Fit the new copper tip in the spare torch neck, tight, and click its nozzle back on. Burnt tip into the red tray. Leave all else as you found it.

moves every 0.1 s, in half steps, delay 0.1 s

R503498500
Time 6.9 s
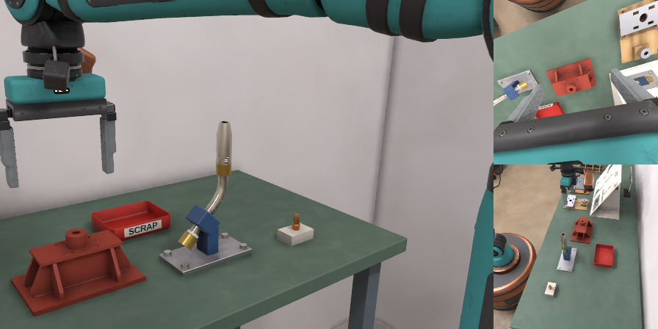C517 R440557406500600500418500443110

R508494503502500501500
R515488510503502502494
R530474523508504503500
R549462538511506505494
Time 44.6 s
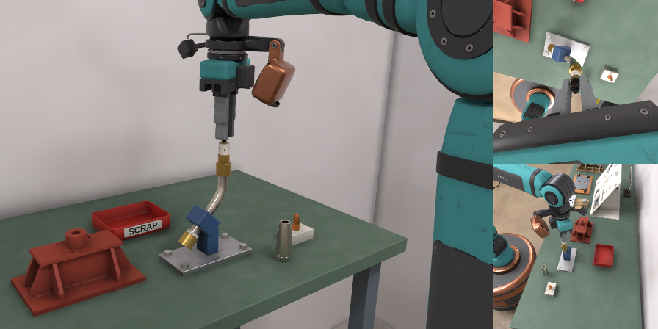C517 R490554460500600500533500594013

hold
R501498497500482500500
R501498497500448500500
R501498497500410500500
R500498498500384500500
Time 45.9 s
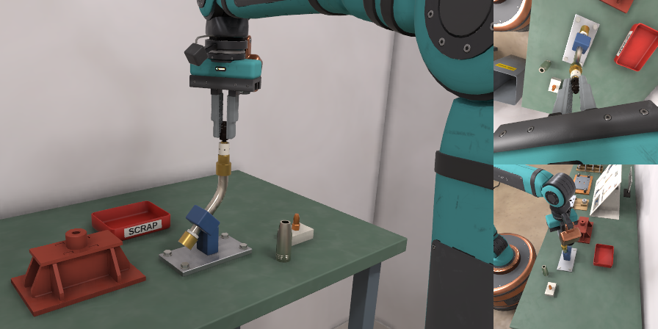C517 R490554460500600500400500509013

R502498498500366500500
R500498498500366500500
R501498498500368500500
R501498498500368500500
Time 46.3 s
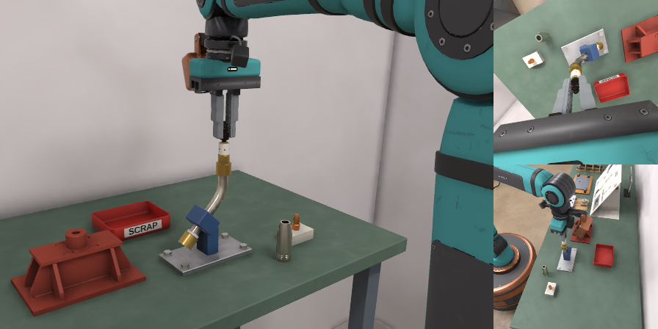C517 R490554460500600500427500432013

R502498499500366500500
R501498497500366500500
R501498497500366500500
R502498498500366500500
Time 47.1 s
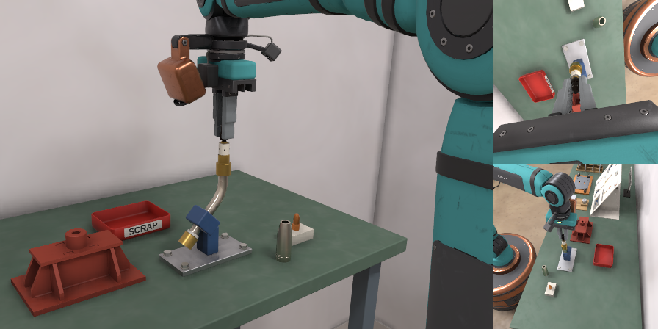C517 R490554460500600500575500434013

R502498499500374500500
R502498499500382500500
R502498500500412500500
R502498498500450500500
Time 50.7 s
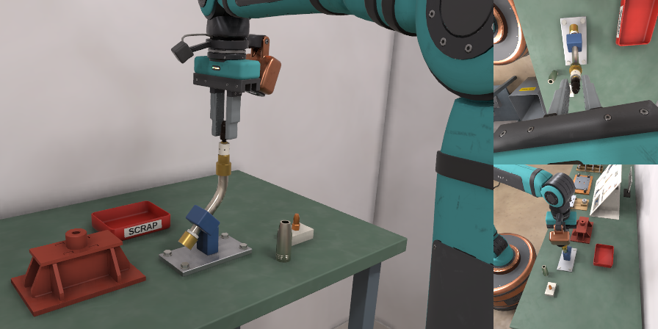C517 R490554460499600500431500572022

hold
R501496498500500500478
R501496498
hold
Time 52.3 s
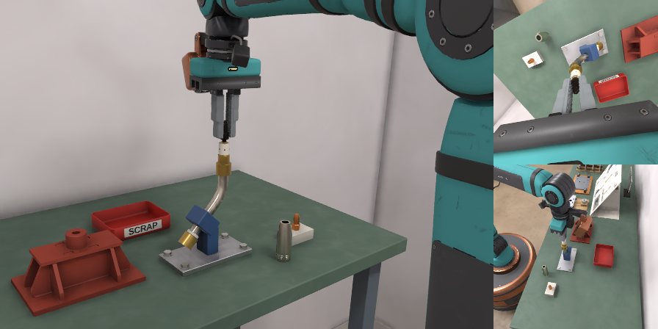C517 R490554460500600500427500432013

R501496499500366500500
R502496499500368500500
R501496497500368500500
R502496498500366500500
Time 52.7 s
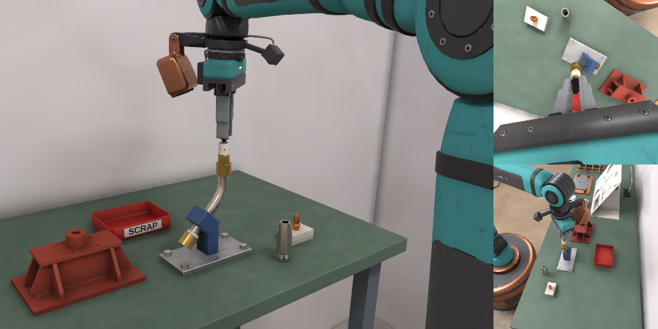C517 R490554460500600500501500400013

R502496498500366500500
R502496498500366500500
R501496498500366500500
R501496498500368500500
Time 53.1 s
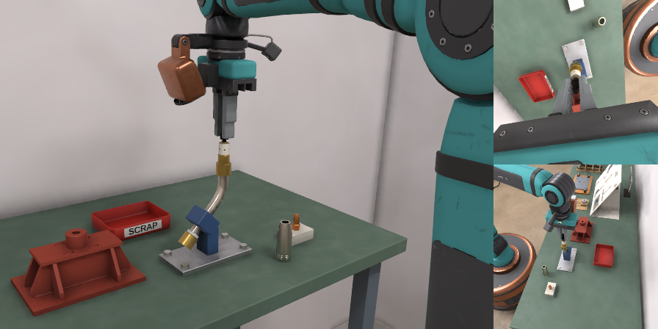C517 R490554460500600500575500434013

R502496499500378500500
R502496499500394500500
R501492497500430500500
R500490498
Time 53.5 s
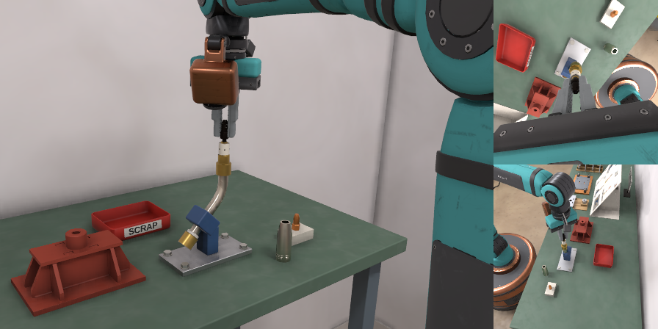C517 R490554460500600500600500496013

hold
hold
hold
R502490498
R500484498
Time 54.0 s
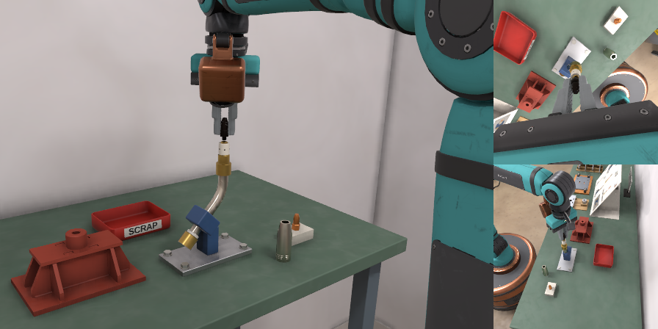C517 R490553460500600500600500499013

R494476500502508502500
R486476504502520502500
R470482513504538506500
R457498521506556508500
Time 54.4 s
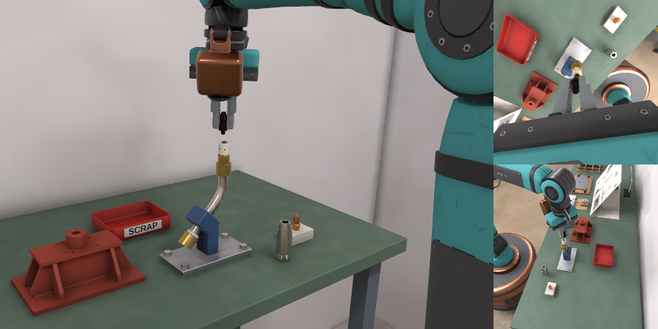C517 R489549461499600501600501491013

R443516527507574511500
R433530531509586514500
R429538533509592518500
R428544535507594521500
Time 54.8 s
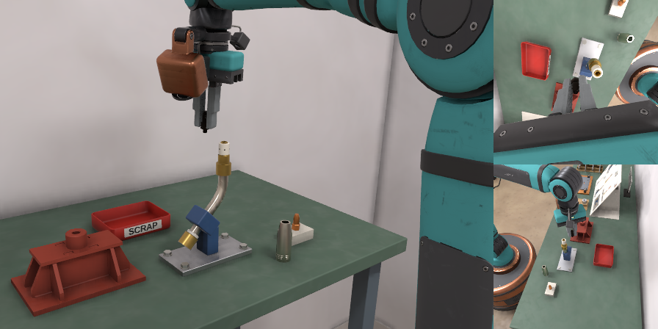C517 R478553466494600507585508448013

R430548536505594524500
R429552536503594525500
R430554537502594527500
R433554537500594530500
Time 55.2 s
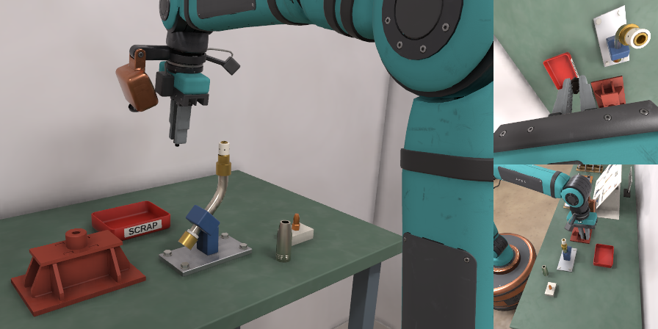C517 R465562473487598514540518410013

R432556536498594529500
R437554533496592532500
R437556532495592534500
R441556530493590535500
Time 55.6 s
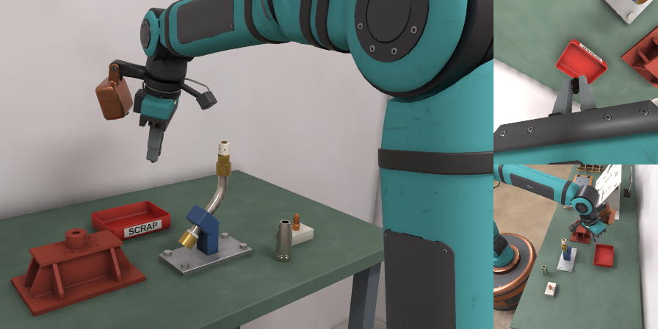C517 R453572480481596522480518404013

R447558524493584533500
R455560521492572530500
R466558517493554523500
R478552510495536517500
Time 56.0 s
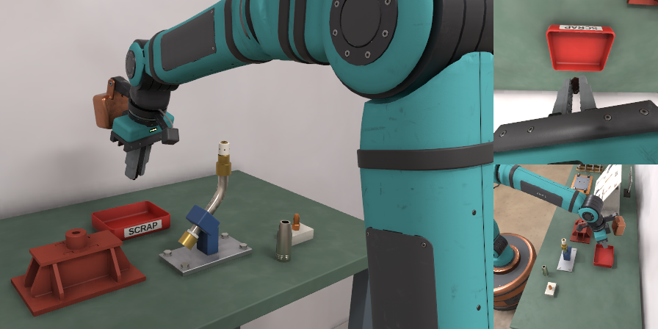C517 R443583485475592529433505426013

R489544505498520510500
R494530500
hold
hold
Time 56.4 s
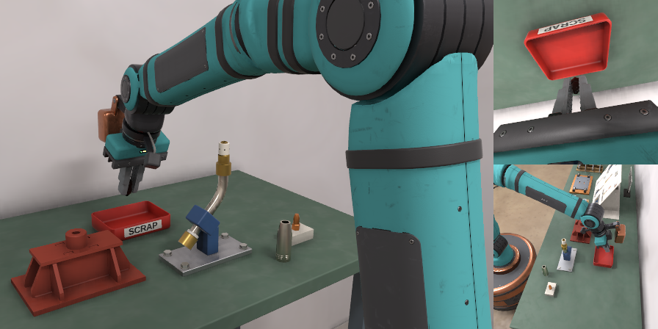C517 R441591486473591531424499434013

hold
hold
R501498498
R501504498
R501514498
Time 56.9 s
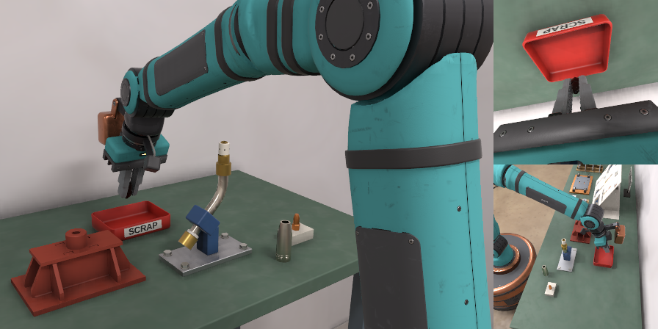C517 R441591486473591531425500434013

R501528498
R501542498
R501548498
R501544498
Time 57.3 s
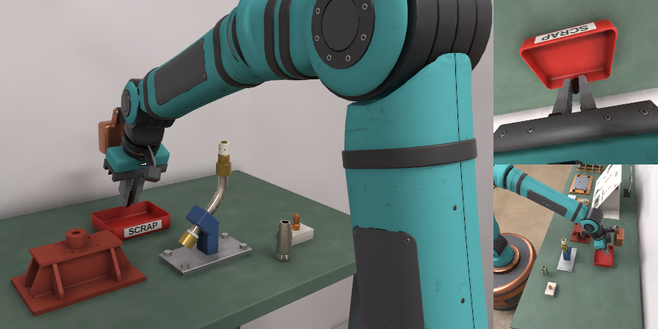C517 R441598486473591531425500434013

R501534498
R501522498
R501512498
hold
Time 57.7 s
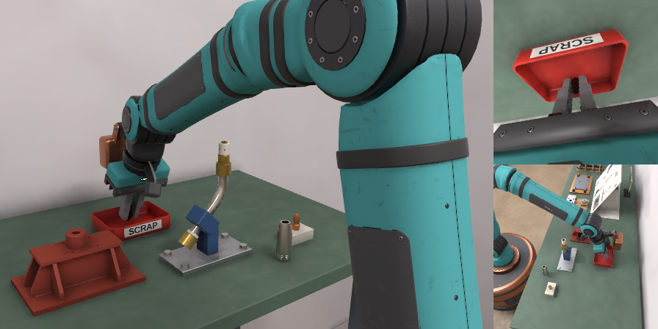C517 R441604486473591531425500434013

hold
hold
R501498498500500500515
R501498498500500500512
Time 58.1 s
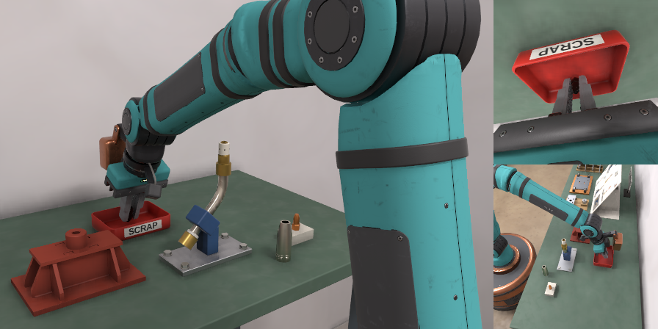C517 R441604486473591531425500434023

hold
hold
hold
hold
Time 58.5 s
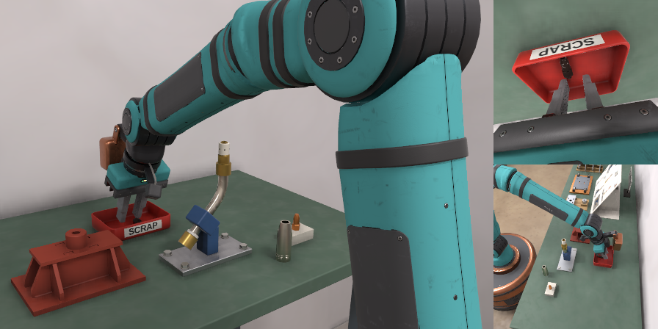C517 R441604486473591530425500434025

hold
hold
R501486498
R501474498
R504454501501498498500
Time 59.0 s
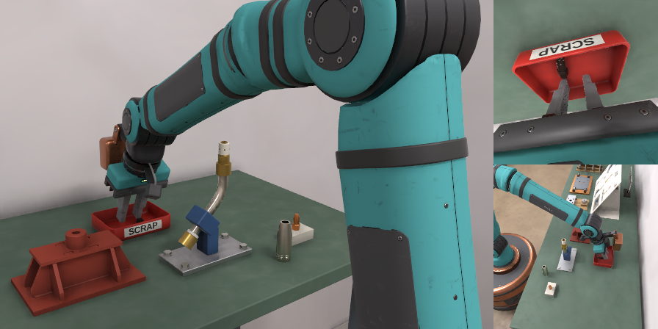C517 R441603486473591530425500434025

R511442502500494497500
R529432509498486490500
R549432517496476483504
R577442529495462476500
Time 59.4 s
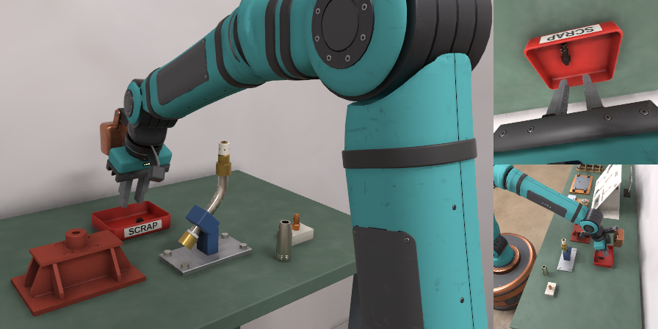C517 R444593487475592529428502430025

R599454535493454473506
R615466532492450472500
R622476524491454474500
R627486508489460479500
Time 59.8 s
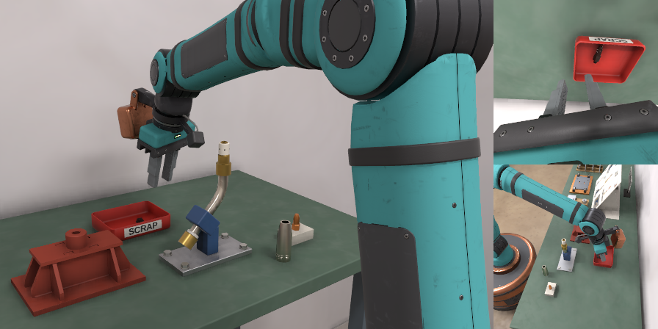C517 R462585493483597519451508413031

R631492496491468482503
R633498484492476486500
R632500476493478488500
R631502469492476488500
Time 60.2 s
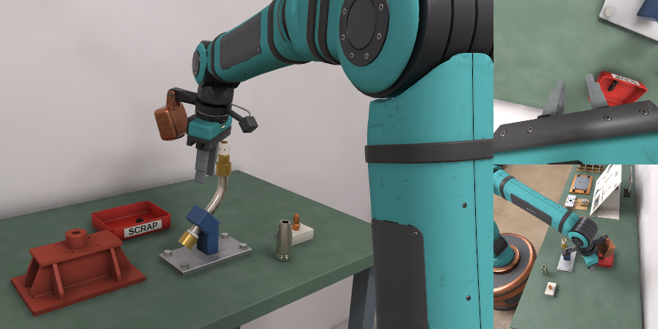C517 R485584492490599511470508405034

R629504462492472488504
R627502454493464487500
R622502445493458487500
R609506444492456489500
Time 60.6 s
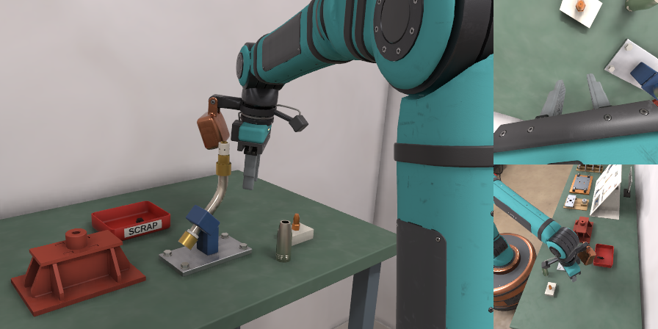C517 R508585486495600505489505401038

R591512450493460490500
R566522462494470494500
R544528473496480496503
R524526485
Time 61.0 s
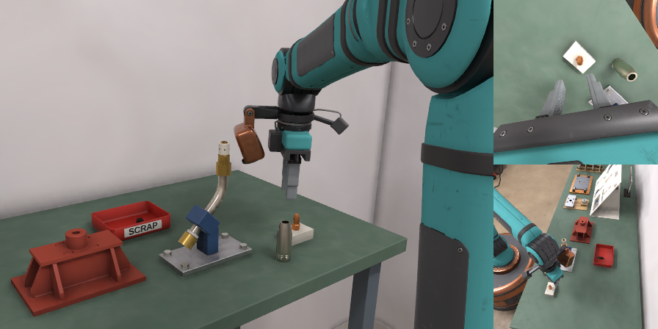C517 R523588478499600501513501401039

R509520491
hold
hold
R500498498
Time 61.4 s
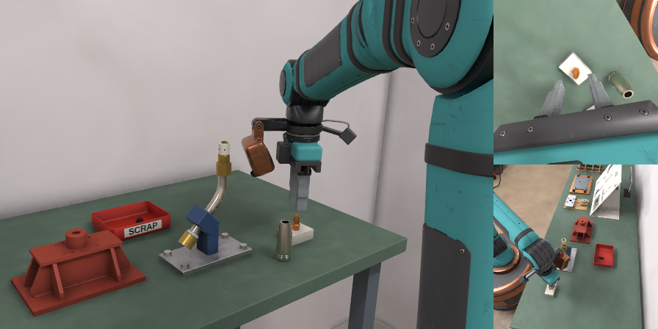C517 R525591477499600500515500401041

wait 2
R498506498500498500495
R498518498500498500488
R498532498
R501540496500498500497
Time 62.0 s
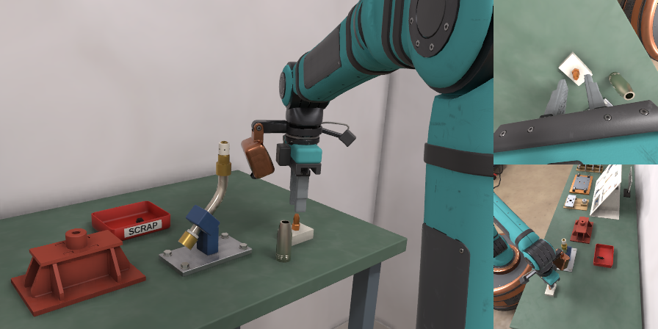C517 R525593477500600500516500401029

R501540496
R501534496
R500524498
R500516498
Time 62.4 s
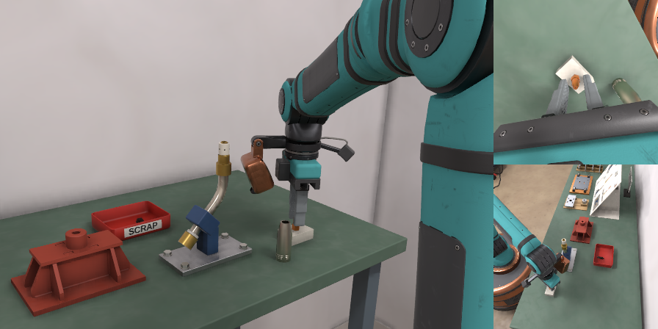C517 R525601477500600500517500401026

hold
R498502498
R498498498
R498498498500500500474
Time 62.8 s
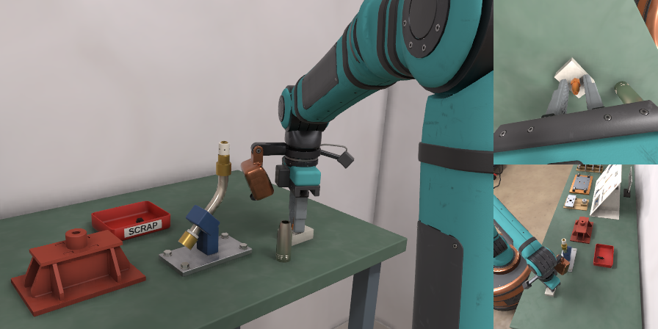C517 R525603477499600500517500401026

hold
hold
R500496498
hold
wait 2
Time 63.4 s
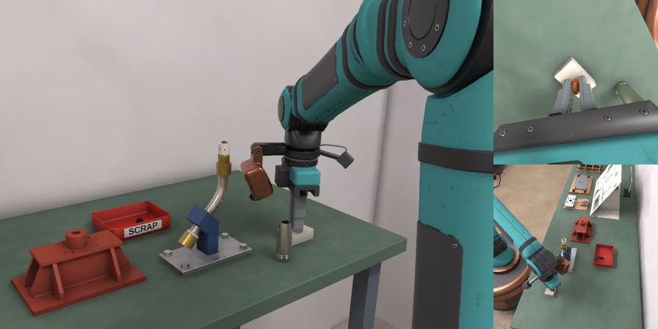C517 R525602477499600500517500401013

hold
R498496498
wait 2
R498490498
R498482498500498498500
R499462496500492498500
R501444494500482500500
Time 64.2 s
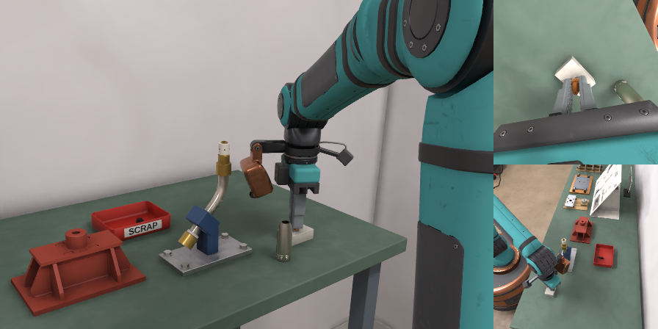C517 R525600477500600500518500402013

R502418490500464500500
R501400488500446500500
R492386485500428500500
R480382479500418500500
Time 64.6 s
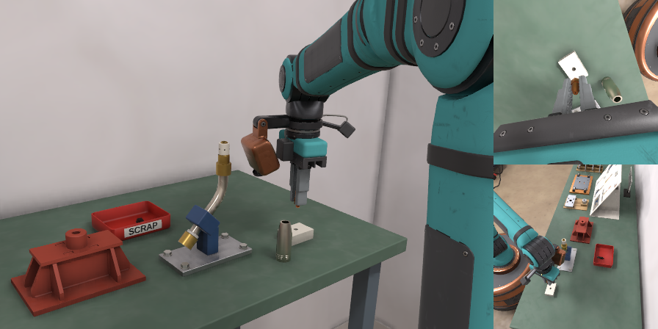C517 R525584475500600500547500412013

R458388476500416500500
R439394471500418500500
R421404467500420500500
R408412464500422500500
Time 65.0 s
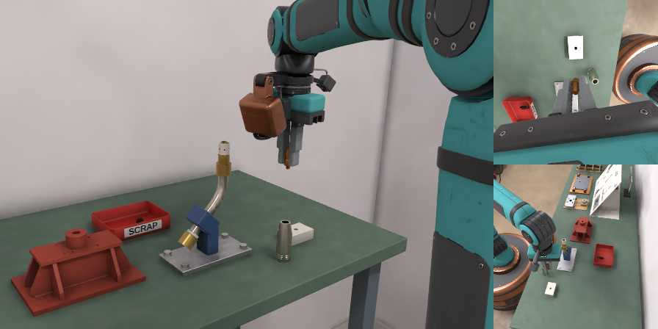C517 R516564471500600500585500447013

R402420460500422500500
R399428459498424501500
R409442460498430501500
R422460467498440502500
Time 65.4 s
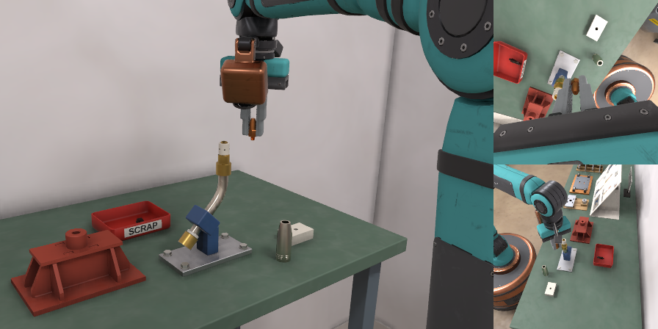C517 R498551464500600500600500492013

R444482475500456502500
R464500484500472502500
R483510491
R494512495500496500500
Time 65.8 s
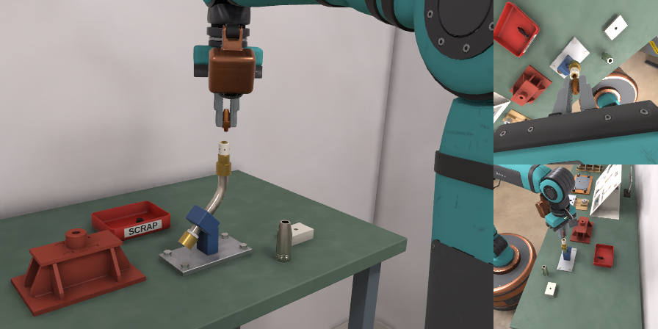C517 R490550460500600500599500513013

hold
hold
hold
R500498498
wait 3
R502500498
R502502498
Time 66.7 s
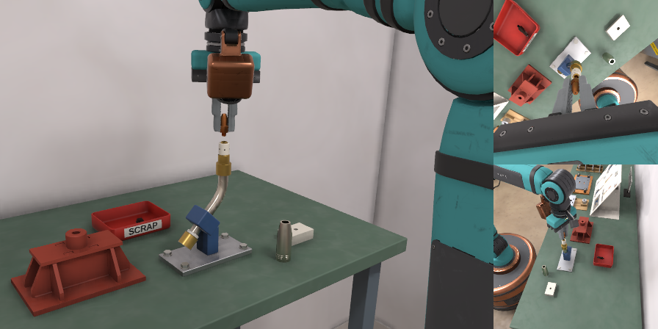C517 R490551460500600500599500513013

R502506498
R501508496
R501510496
R500508498
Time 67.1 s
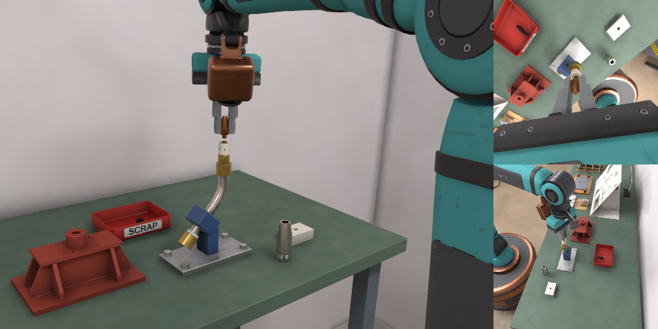C517 R490553460500600500599500513013

R500506498
R500504498
hold
hold
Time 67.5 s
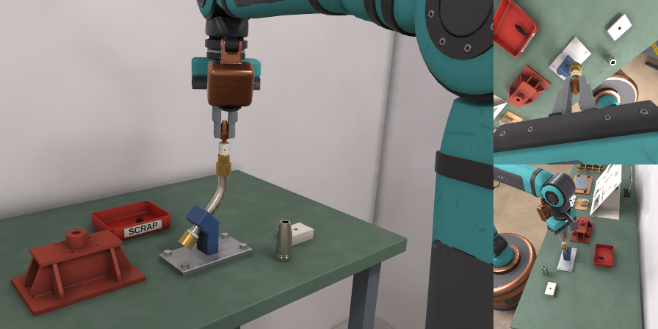C517 R490554460500600500599500513013

R500500498500542500500
R502500498500584500500
R502500498500620500500
R502500498500630500500
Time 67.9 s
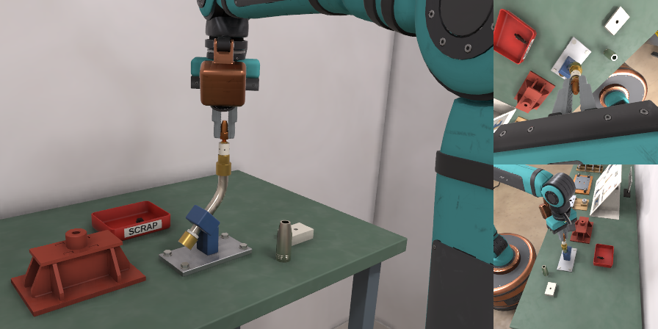C517 R490554460500600500598500482013

R501500498500634500500
R501500497500634500500
R502500499500634500500
R501500498500634500500
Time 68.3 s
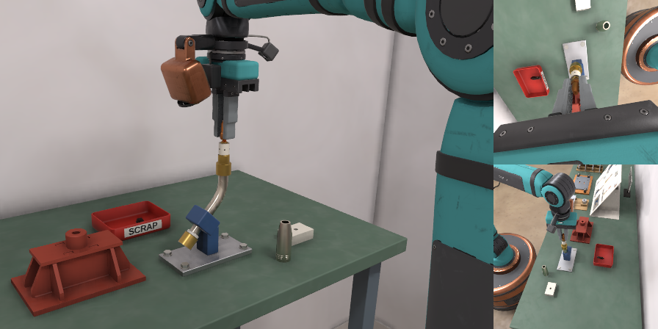C517 R490554460500600500554500416013

R501500498500636500500
R501500498500636500500
R500500498500634500500
R502500498500634500500
